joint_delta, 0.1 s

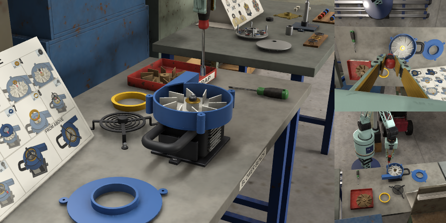R joints 10 19 105 -2 55 -152, 692 -122 360, 0 -3 -100, 59 80 -2, 31. Torso joints 104. Base. Camera 817 1106 603, -3 -92 -40, -100 3 0

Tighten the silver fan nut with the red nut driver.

R461504486514505401469
